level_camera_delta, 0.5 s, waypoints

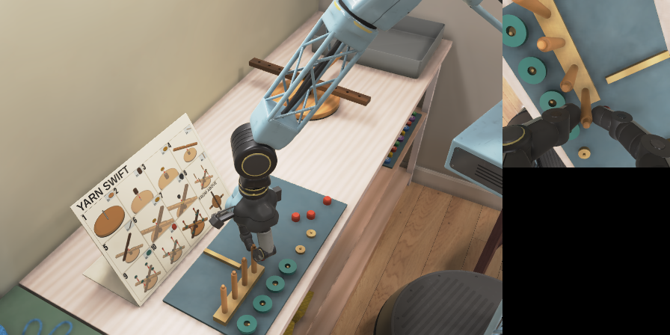R 0 901 769, 0 100 0, -52 0 85, 9, tips 0 -17 176, 30 121 161, 0 15 178, -30 123 158. Base. Camera 1006, 0 65 76, 100 1 0

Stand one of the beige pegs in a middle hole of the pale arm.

R500485501500500500491t500527486i500489508m500459475r500485512 B500500500
